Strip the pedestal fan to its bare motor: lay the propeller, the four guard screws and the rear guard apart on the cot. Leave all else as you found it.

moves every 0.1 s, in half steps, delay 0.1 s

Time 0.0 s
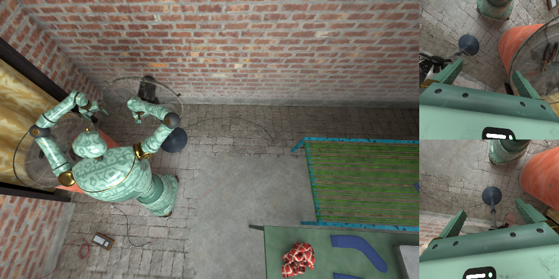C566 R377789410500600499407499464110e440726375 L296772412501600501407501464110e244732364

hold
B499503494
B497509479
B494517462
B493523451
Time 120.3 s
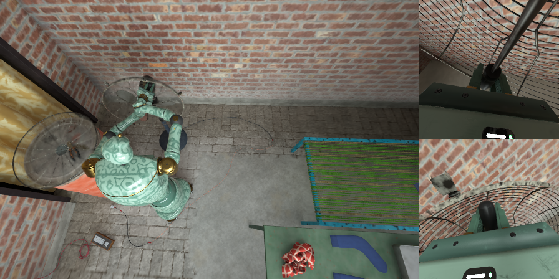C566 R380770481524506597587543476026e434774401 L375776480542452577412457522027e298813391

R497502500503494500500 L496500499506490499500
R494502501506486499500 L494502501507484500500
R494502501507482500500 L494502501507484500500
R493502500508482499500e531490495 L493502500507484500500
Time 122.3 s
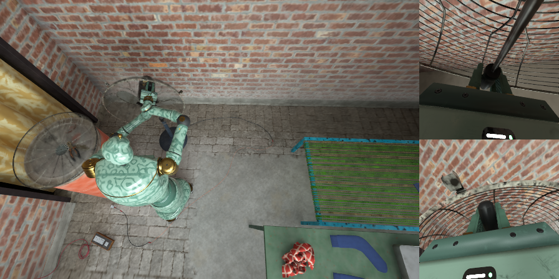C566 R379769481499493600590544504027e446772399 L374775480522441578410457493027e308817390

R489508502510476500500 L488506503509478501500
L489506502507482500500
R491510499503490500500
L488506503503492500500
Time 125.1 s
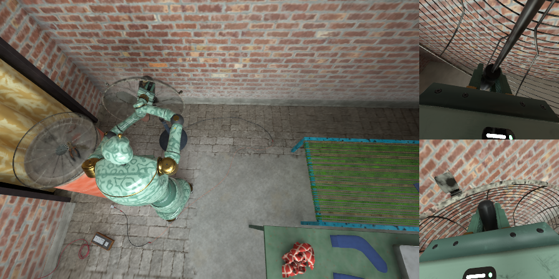C566 R381770481520505598587544480026e437773401 L376776480540451577412457518027e300814391

hold
hold
hold
R500502500498500499510 L497502500
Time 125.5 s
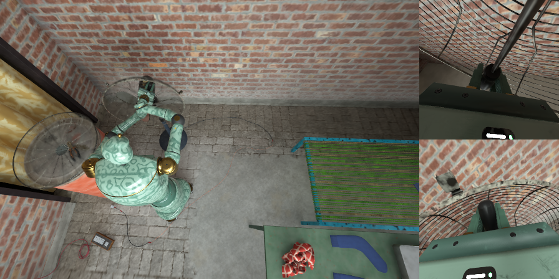C566 R381770481520504598588544481026e437772401 L375776480538450578411457516027e300814391

hold
hold
hold
R498498499499500502500
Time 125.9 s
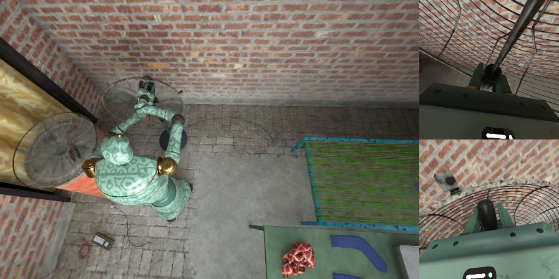C566 R381770481519505598588543480036e437772401 L375776480538450578411457515027e301814391

R497500498490496503500
R496502495482492504500
R496502492479490505500
R497502490479490505500
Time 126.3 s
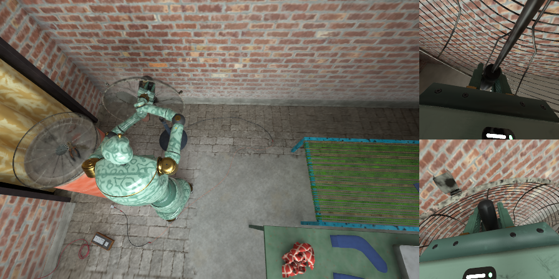C566 R380771480514516598588544480036e439771400 L375776480538450578411457515027e301814391

hold
R498502499494498501500
hold
hold
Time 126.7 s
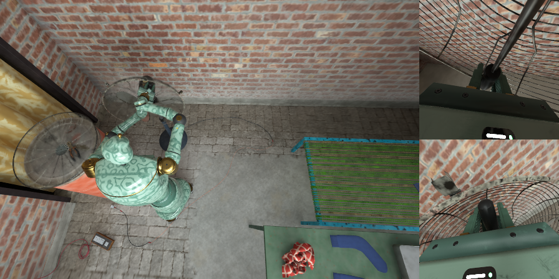C566 R380771479511522597588544480036e440770400 L375776480538450578411457515027e301814391

hold
R501498498500500500464 L500504500
R503500500
L500504500
hold
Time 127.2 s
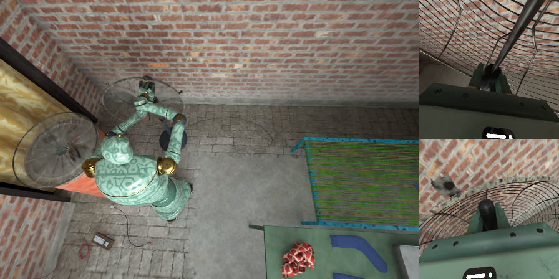C566 R380771479511522597588544480026e440770400 L376776480538450578411457515027e301814391

hold
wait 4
R497500500
R496500502
hold
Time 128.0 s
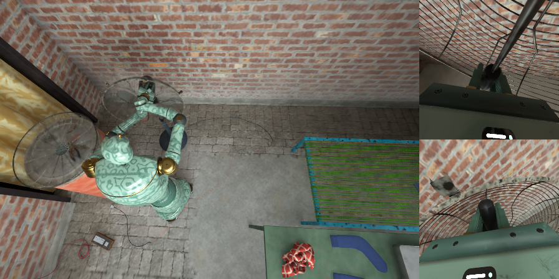C566 R380771479511522597588543480026e440770400 L376776480538450578411457515027e301814391

R497500500502500501500
hold
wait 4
R494502501504492501500 L498502499504492501500
R494502501509484501500 L497502498507488500500
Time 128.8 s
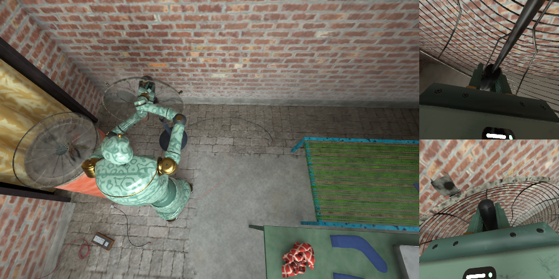C566 R380771479509521597588543482026e441770400 L375776481536449578411457513027e302815391

R494502501507486500500 L498502499504490501500
L498502499
L497502498501498498500
hold
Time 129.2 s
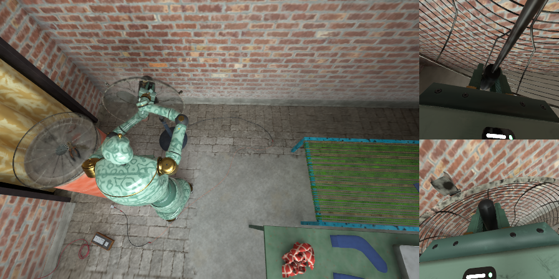C566 R379771480505518598589544487026e444770399 L375776480533448578410457509027e303815391

hold
R496504502502496507506 L500504500502498507506
R494502501502498514500 L501504498503498512500
R493502500503498517500 L500504497503500517500
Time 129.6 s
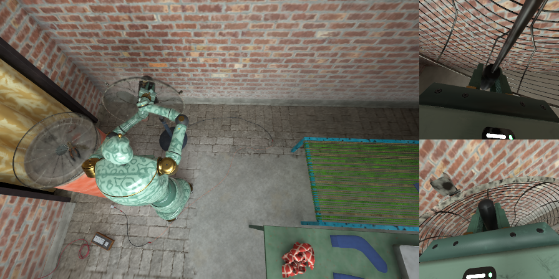C566 R380771480504518598587547487027e444771399 L376776481535448578412453509028e302815391

R493500500504498518506 L500504497500500517506
R492500501503498520506 L500504497501498518500
R493500500503498520506 L501504498503500517506e484484505
R493500500502498514506
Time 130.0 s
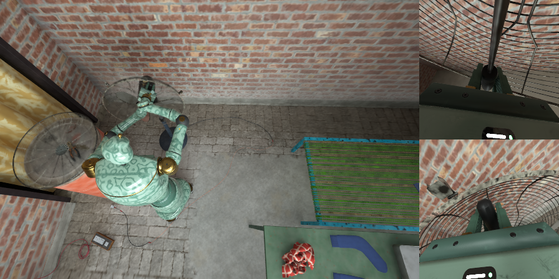C566 R380771480503517598583555488030e444773399 L376777481541452578417444509028e299813391

R493498500501496508506 L500502497501500506506
hold
hold
R493498500
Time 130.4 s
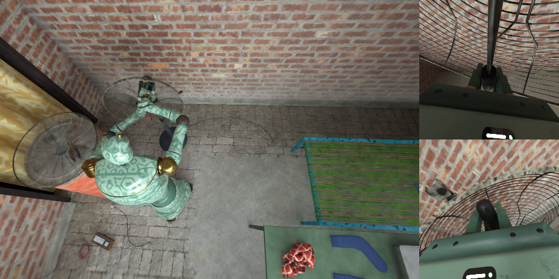C566 R380772480502517598581557488030e445773399 L376777481542453578419443509029e298812392

hold
L502502497
R490496500
hold
R488496499 L505502496
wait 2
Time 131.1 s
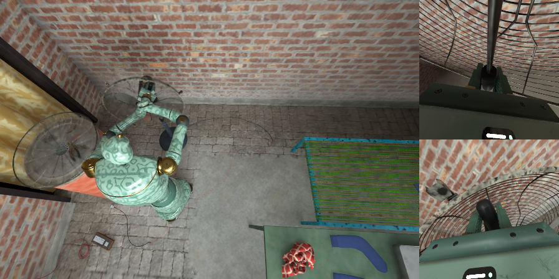C566 R379771480503517598581557488030e445773399 L376777481541453578418443508029e298812392

R493498500 L506504495502500504519
R494500501 L506504495502500501500
R496500499501498506506 L500502497495498489500
R496500499 L492500497490496476500
L494500495488496469500
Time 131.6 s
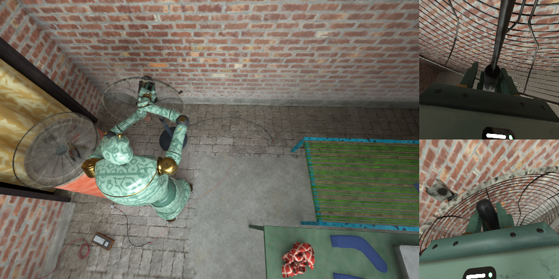C566 R379771480502517598581558488031e445773399 L376778480538453579415447509048e301815391

L491500496486494468500
L491500496486494468500
L491502496486494468500e530520490
L492504497486494468500
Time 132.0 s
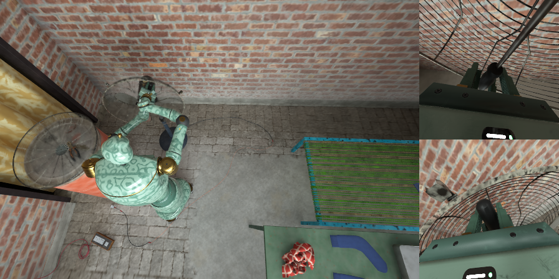C566 R379771480502517598581558488031e445773399 L374778479524453585405470510048e308820388

L494502495488496469500
L495502496494498481500
hold
hold
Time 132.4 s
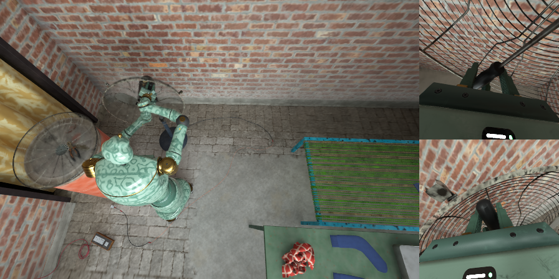C566 R379771480502517598580558488031e445773399 L373779479514456589401488509048e312822386

hold
hold
hold
hold
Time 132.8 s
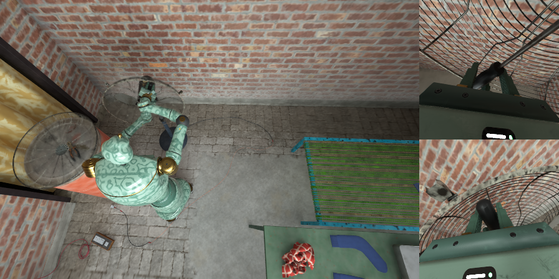C566 R379771480502517598580558488031e445773399 L373779479514456589401488509048e312823386

L501496498
hold
L498498499498500499500
R500498497500500500506
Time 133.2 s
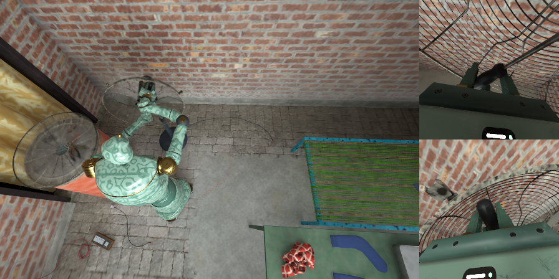C566 R379772480501517599580559489029e445774399 L373779479513456589401488509048e312822386

hold
hold
hold
hold
L498510476500500500510
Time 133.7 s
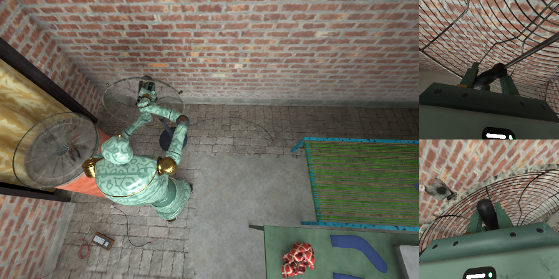C566 R379772480501517599580559489028e445774399 L373779479513457589401488509048e312823386

L494520454
L492528443
R498496499502500501506 L490530439
L488538432e471542462
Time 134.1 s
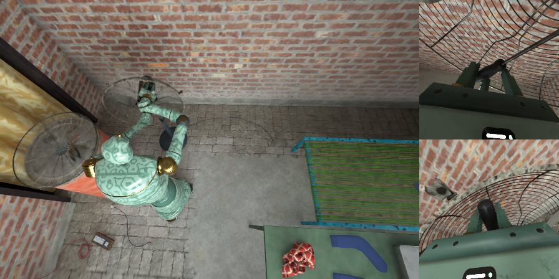C566 R379772480501517599580559489028e445774399 L372782471514457589401488509058e309828382

R501498498 L487544426e467544456
R504492491 L492544430501500508500e468538459
R509486484500502500500 L502540440501500518500e471526469
R512486484500506493500 L513532455500500527500e475510484
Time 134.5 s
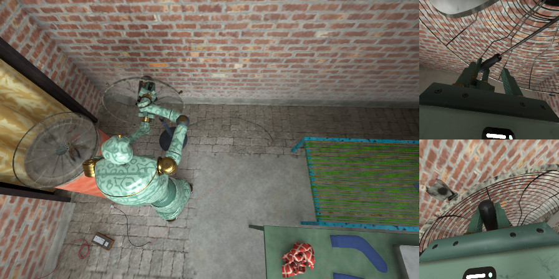C566 R379771479501517599580559489026e445774399 L370791457515457589402485509058e303837373

R512488487501510486500 L522528469500500534500e478500496
R511492488500514480500 L525526476497500538500e480494503
R510494490501516478500 L525526476497500538500e483492507
R506494492501510486500 L526526474499500539500
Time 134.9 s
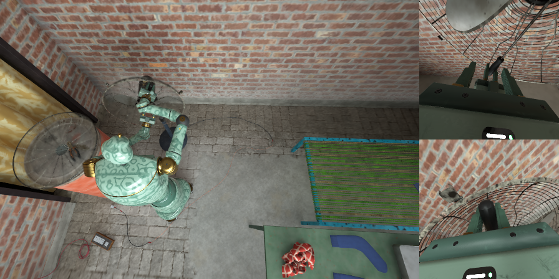C566 R382769476511516598585549483026e443771400 L375799449525464590409459509058e297838372

L526526474499500539500
L526526474497502538500
L526526474497502538500
L525526476499500539500e495486514
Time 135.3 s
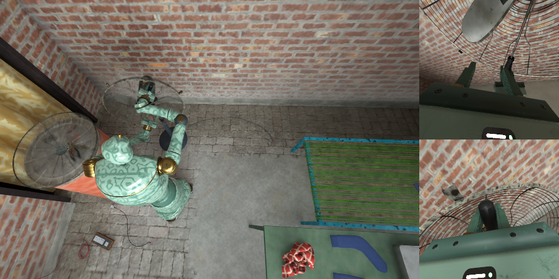C566 R383768476514515598587546480026e443771400 L380805443535474590425435510058e294836373

L525526476497500538500e498486516
R501500498e500496500 L525526476497500538500
Re500496500 L523526475496502539500
L523526475496502539500
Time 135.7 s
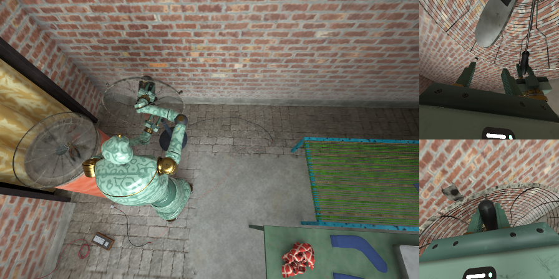C566 R383768476514515598587546480026e443771400 L386811438541486590446417512058e295834376

L523526475497500538500
L522526476500500537500
L518526479499500539500
L512524484497500538500
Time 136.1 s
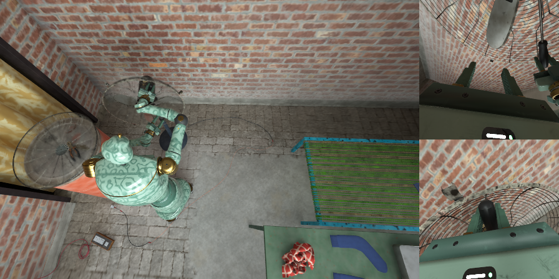C566 R383768476514515598587546480026e443771400 L391817433543500590472405513058e298833378

L508522489497502538500e509484514
L503522492497502538500e505480516
L498520499497500538500
L492520504497502538500
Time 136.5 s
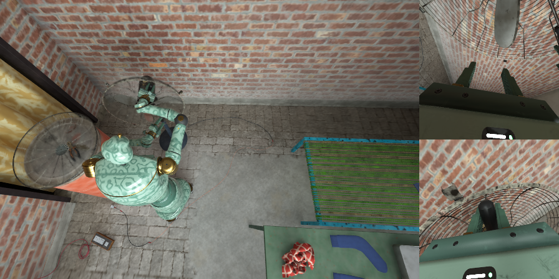C566 R383768476514515598587546480026e443771400 L392822431541514590500401515058e299829381

L487518508495504538500
L481516513495504538500
L475514517496504536500
L472514522496504536500e484464523
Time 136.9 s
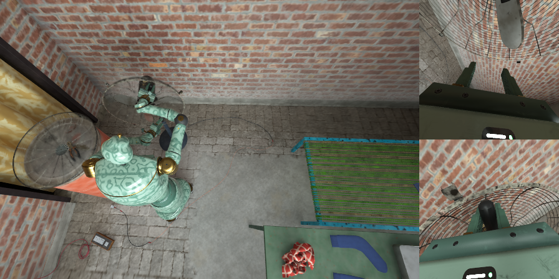C566 R383768476514515598587546480026e443771400 L389826434537528589529406517058e297824384

L467512525495504538500
L463510530495504538500
L462510532495504538500
L460510531496504536500
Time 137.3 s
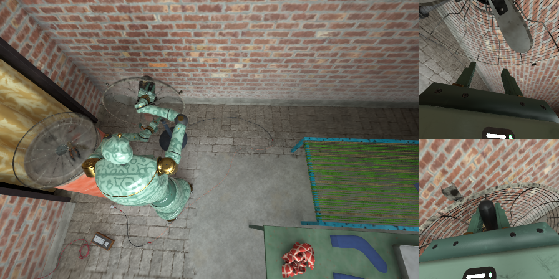C566 R383768476514515598587546480026e443771400 L382829440531540586555418519058e294816389

L460510531496504536500
L462510529495504538500
L462508529495504538500
L460508531496506536500
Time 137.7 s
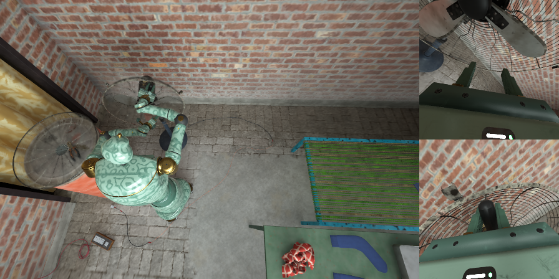C566 R383768476514515598587546480026e443771400 L373831446520551584576438519058e291809392

L460508531497506538500
L459508529496504539500
L460508531495504538500
L460508531496504536500
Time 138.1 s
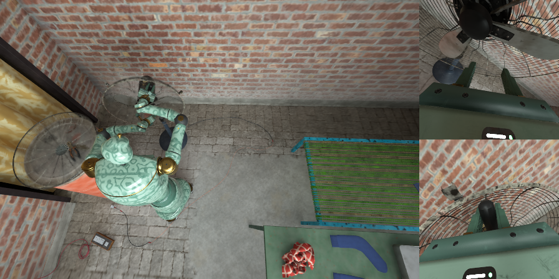C566 R382768476514515598587546480026e443771400 L366833452509556582590459518058e290805393

L460506531496504536500
L459506529495504538500
L460506528495504538500e507474510
L462504529497504538500e509476509
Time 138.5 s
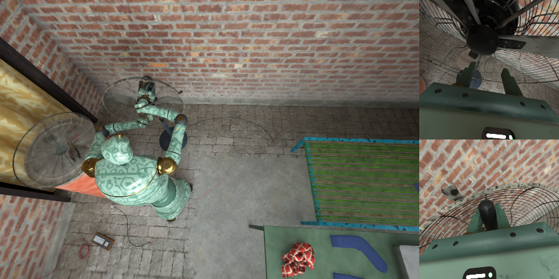C566 R383768476514515598587546480026e443771400 L356835460494560579598490515058e291798396

L462504529497504535500
L475502517497502520500
hold
L501498498
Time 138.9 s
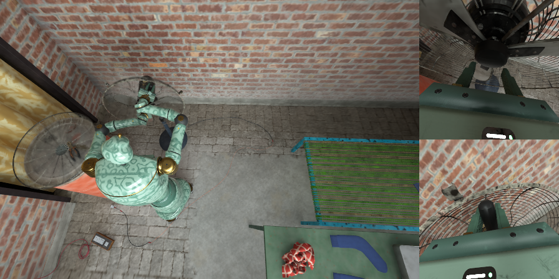C566 R382768476514515598587546480026e443771400 L350836465483560578599511513058e292796397

L501498498500500500500
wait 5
R502498497
hold
hold
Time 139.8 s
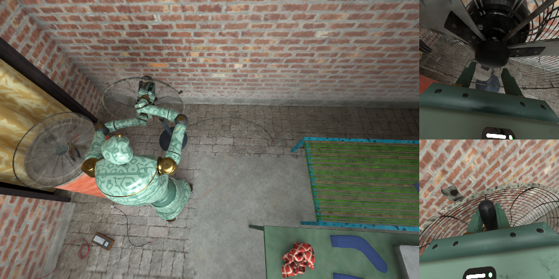C566 R383768475514515598587546480026e443771400 L350836465483560578599511513058e292796397

R498498499
R498498499502500501490 L501498498500500500534
hold
R501498498500500500500
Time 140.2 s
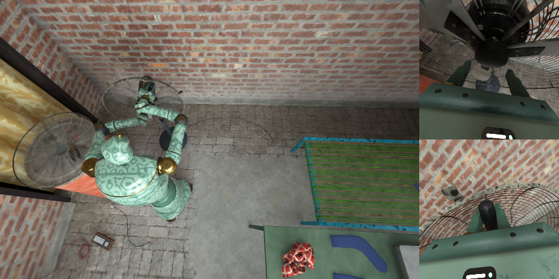C566 R383768476514515598587546481026e443771400 L350836465483560578599511513092e292796397

hold
L499500502
L495502514492500504500
L493502527485500507500
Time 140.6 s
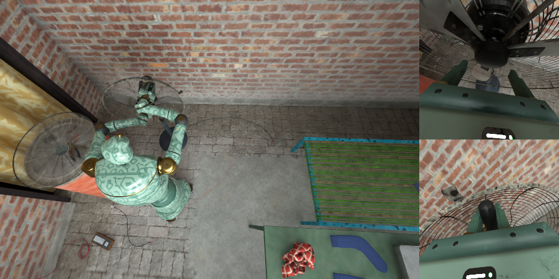C566 R383768475514515598587546480026e443771400 L350836466482561577598512513092e293795397

L492500531489500505500
L494500525
L498498513
hold
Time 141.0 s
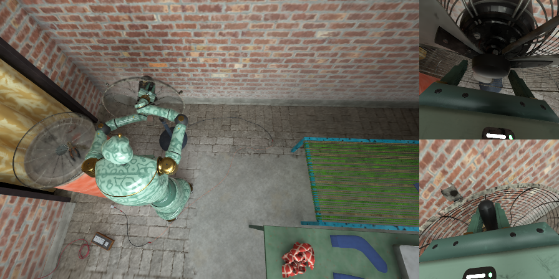C566 R383768476514515598587546480026e443771400 L348837472481565574598515512092e296794398

R500498497 L500498500
hold
L498498499500500500474
hold
L501498498
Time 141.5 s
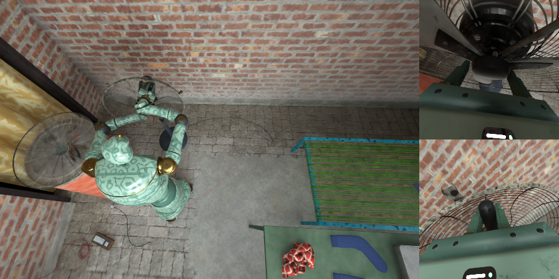C566 R383768475514515598587546480026e443771400 L348837472481565574598515512072e296794398

hold
hold
L501498498500500500493
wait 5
L502498497
hold
hold
L501498498499500512500
L500498497498500523500
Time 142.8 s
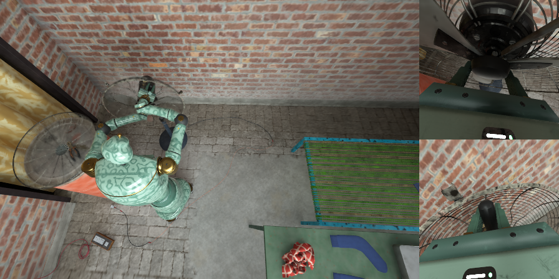C566 R383768475514515598587546480026e443771400 L348837472479564574598518512072e297794398

L497496498497500528500
L497496498498502526500
L497496498498502526500
L497494498497502525500
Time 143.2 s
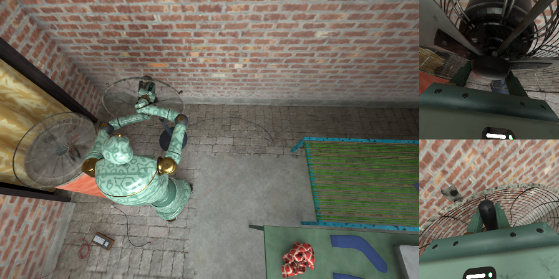C566 R383768476514515598587546480026e443771400 L348836472468561572593535512072e302793398

L500496497498502516500
L501496498
hold
hold
hold
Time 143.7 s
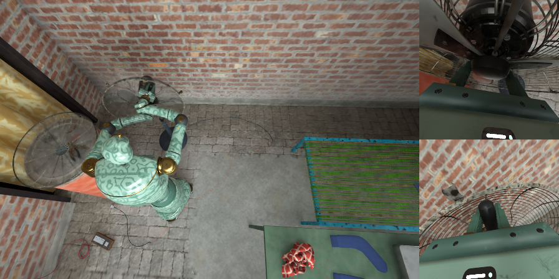C566 R383768476514515598587546480026e443771400 L347836472462559572589544511072e306793398

R502502507492510501500
R505506516482520501500
R504510518479522502500
R507508515480520500500
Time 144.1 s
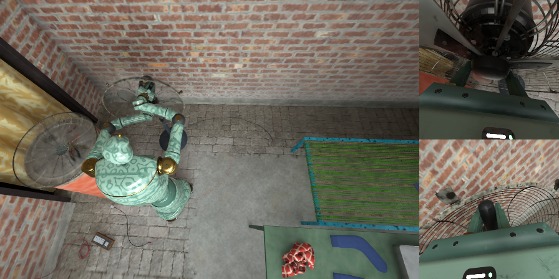C566 R383770479525525594583544466026e436770401 L347836472462559572589544511072e306793398

R505504506487512501500
hold
R501498498
hold
hold
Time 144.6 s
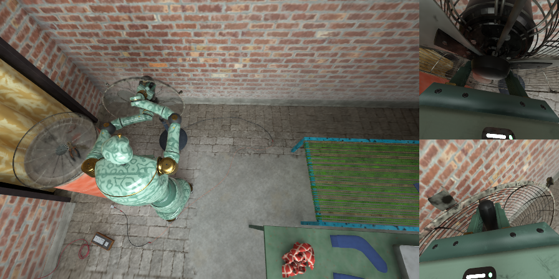C566 R384771480529531590581542459026e432769401 L347836472462559572589544511072e305793398

hold
R500500497
R500502497
R500502497
R498502499
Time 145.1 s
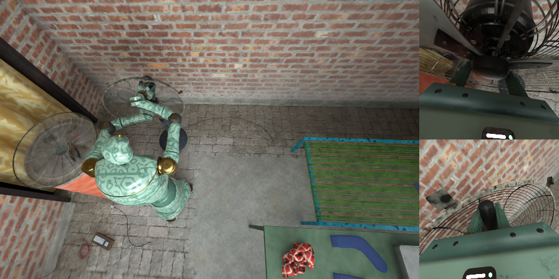C566 R384771480529531591581542459026e432770401 L347836472462559572589544511072e305793398

R498502499
R498502496
hold
hold
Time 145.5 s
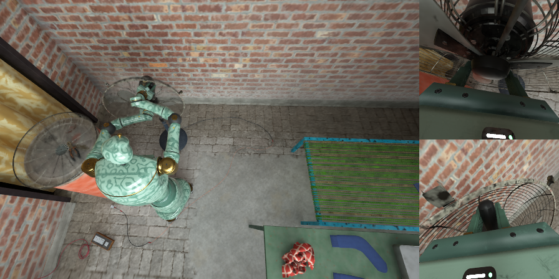C566 R383772480529531591581542459026e432770401 L347836472462559572589544511072e305793398

R501498498
hold
hold
R498500499
hold
R498502499
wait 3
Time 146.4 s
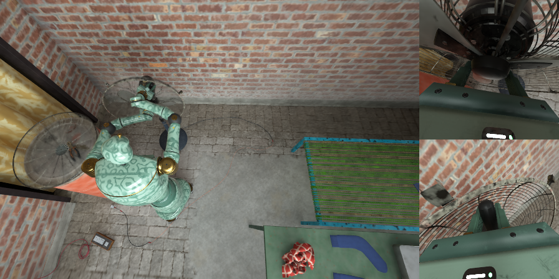C566 R383772480529531591581542459026e432770401 L347836472462558572589544511072e305793398

R498498499
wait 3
L500496497
R499498494 L498496496 B501499500
R494498491 L496496492 B503497500
R491498489 L493496490 B504496500
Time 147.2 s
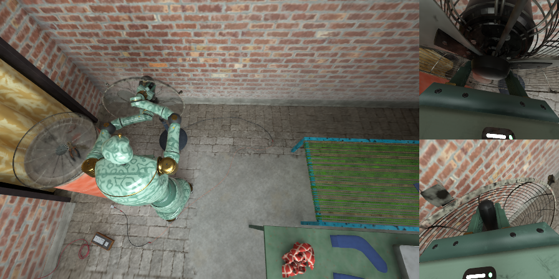C566 R383772480529531591581542459026e432770402 L347836472462558572589544511072e305793399

R489498487 L491498486 B505495500
R487498483 L487498483 B507494500
R484498481 L484498481 B508492500
R483498480e487496501 L483498480497500500504 B509491500
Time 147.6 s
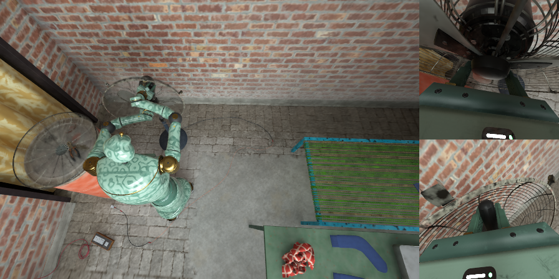C566 R383772480529531591581542460026e433771405 L347836472463558572589544511072e303793402

R482498477e484496501 L481498479 B509491501
R479498478e484502501 L482498477 B510490501
R476498475e486502499 L478498476 B511489500
R477500474 L477498474 B512489500
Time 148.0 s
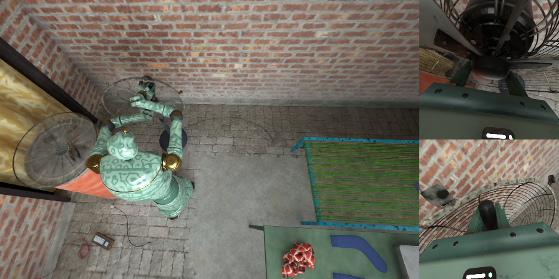C566 R383772480529531591582541460026e434770409 L347836472462559572589544511072e302793405

R479500475500502503500 L479498475 B511489500
R477500474 L478498476 B511489500
R476498472 L478498476 B511489500
R476498475 L478498476 B511489500
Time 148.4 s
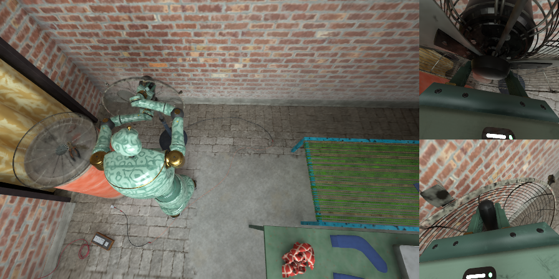C566 R383772480530531590581541459026e435771414 L347836472462559572589544511072e301793409

R476500478 L478498476 B511489500
R479500478 L481498479 B510490500
R483500480 L483498480 B509491500
R483498483 L485498484 B508492500
